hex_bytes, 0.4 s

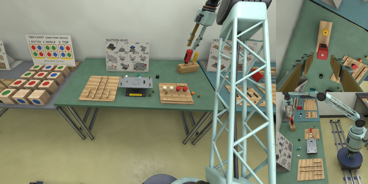R 453 415 945, -14 99 -4, 26 0 -97, 60. Camera 674, 0 72 69, 100 0 0

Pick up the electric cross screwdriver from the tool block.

81880E86B81B80381AA89
